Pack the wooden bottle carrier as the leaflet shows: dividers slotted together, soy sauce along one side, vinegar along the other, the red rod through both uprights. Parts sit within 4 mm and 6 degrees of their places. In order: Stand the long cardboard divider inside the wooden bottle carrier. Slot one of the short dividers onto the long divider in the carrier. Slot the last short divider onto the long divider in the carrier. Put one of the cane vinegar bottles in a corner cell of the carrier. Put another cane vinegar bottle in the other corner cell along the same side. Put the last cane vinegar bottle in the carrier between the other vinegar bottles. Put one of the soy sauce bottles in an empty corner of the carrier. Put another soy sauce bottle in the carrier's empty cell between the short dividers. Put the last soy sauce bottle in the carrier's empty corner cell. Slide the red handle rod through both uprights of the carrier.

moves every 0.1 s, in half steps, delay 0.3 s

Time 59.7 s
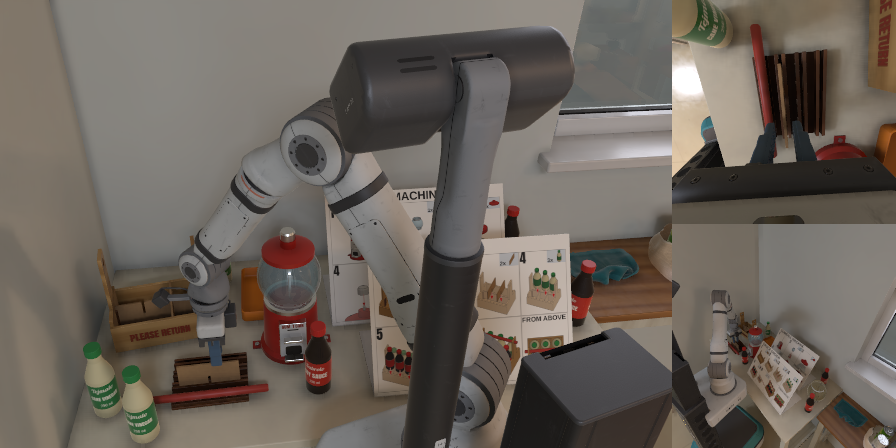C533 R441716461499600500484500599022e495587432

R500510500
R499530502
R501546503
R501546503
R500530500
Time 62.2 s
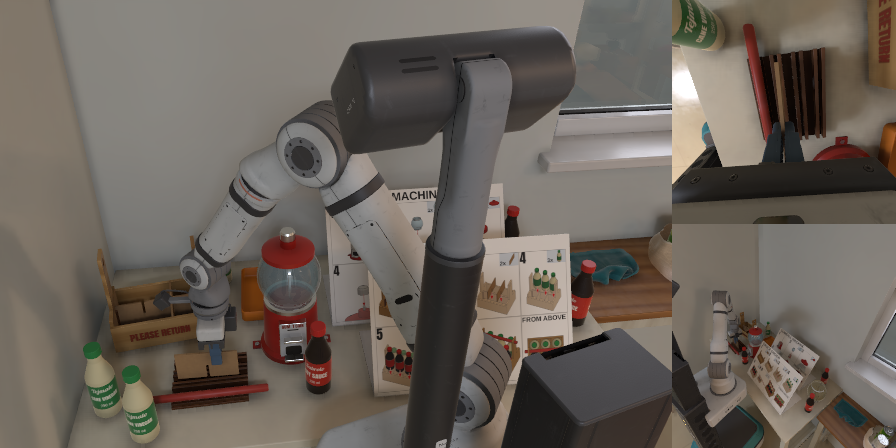C533 R441717462499600500491499600003e494588433

R457458538500540500500
R454464539500540500500
R454466541500540500500
R451470542500540500500
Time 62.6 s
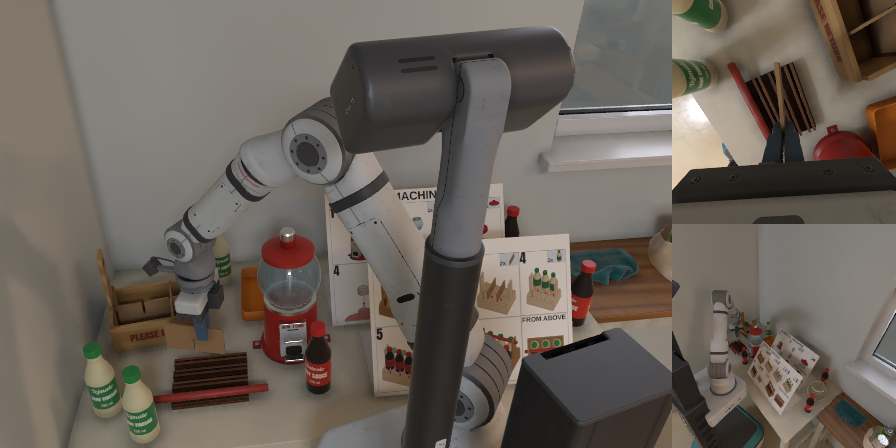C533 R434707469499600501518500598003e496587433

R449472543500538500500
R449478543500538500500
R447482543500540500500
R445488542500540500500
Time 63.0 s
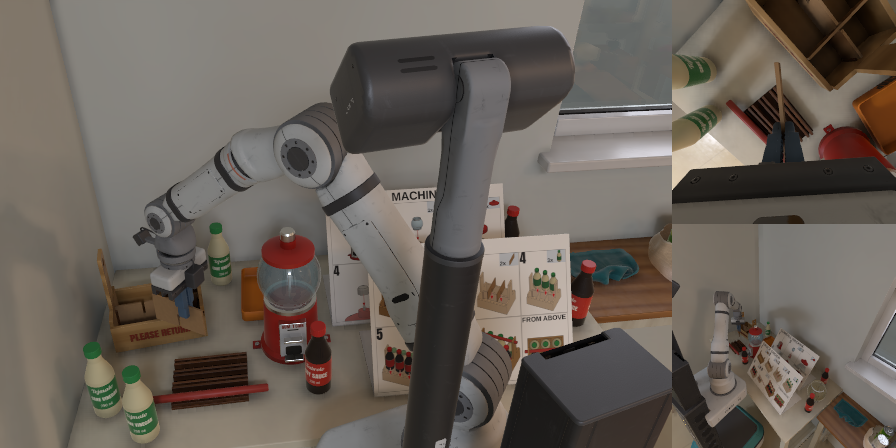C533 R424700477500600501545500589003e493590436

R443494541502540501500
R444500544502540501500
R445506542499540502500
R443514541499538502500
